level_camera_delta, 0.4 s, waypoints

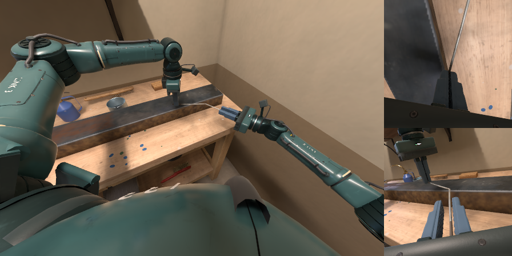R 132 360 421, -84 1 55, 55 -1 84, 16. L -71 351 466, 0 100 1, 3 1 -100, 2. Camera 1340, 0 75 67, 100 0 0

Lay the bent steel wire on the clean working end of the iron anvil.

R500500501500500500484 L500500500500500500498
